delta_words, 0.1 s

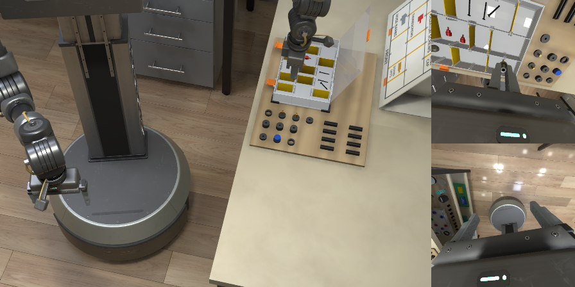R -375 1398 795, 0 100 0, -100 0 -8, 110. L 244 1452 1273, 0 100 0, -22 0 -98, 10. Base. Camera 1554, 0 82 57, 100 -1 0

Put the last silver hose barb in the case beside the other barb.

R right 0 L right 5 up 1 away 59 tipaway 0 close 10 B500500500
